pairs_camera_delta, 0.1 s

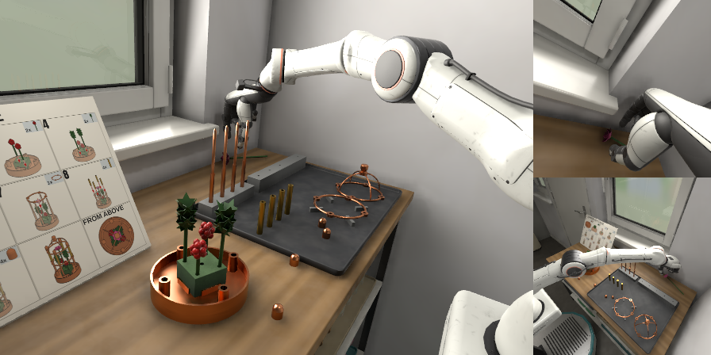R -99 -122 1155, -20 87 46, -56 -49 67, 27, tips 21 33 176, 21 100 178, 9 62 105, -14 57 94, -30 55 85. Base. Camera 412, 11 -93 -36

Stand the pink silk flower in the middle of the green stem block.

position x=-9 y=+21 z=+32 rotation rx=+5.2 ry=-2.2 rz=-1.1 grip=+1 thumb thumb_x=+0 thumb_y=-1 thumb_z=+0 index index_x=+0 index_y=-1 index_z=+0 middle middle_x=+0 middle_y=+1 middle_z=+0 ring ring_x=-1 ring_y=+0 ring_z=+0 little little_x=+0 little_y=+0 little_z=+0 | base forward=+0 left=+0 turn_left=+0.0
